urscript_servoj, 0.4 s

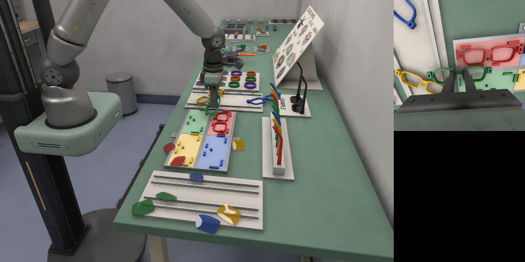R joints -14 30 9 110 -7 40 27, 492 173 48, 1 0 -100, -1 -100 0, 22. Torso joints 481. Camera 622 -803 522, -17 84 -51, 98 18 -3
servoj([-0.2441, 0.5232, 0.1495, 1.9239, -0.1141, 0.6932, 0.4662])
rq_move(205)
set_torso([0.481])

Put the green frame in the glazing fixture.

servoj([-0.1265, 0.4142, 0.1447, 2.1242, -0.1014, 0.6039, 0.3474])
rq_move(212)
